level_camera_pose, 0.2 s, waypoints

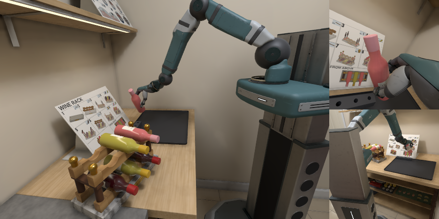R -171 291 949, -41 91 -2, -66 -28 69, 44, tips 15 17 125, 21 76 125, 4 76 125. Base. Camera 462, -1 34 94, 100 4 0
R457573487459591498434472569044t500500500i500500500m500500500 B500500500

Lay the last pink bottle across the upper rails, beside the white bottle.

R456570475463593500424470557028t503523495i499487497m500493498
